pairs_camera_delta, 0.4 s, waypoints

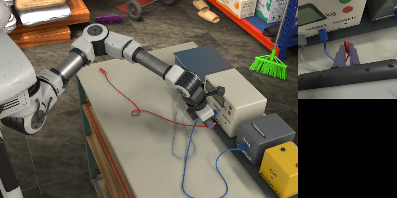R 212 86 1380, 40 59 70, 39 58 -71, 11. Base. Camera 999, 0 -78 -63

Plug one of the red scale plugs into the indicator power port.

position x=+10 y=+1 z=+8 rotation rx=+0.2 ry=+0.3 rz=-0.5 grip=-11
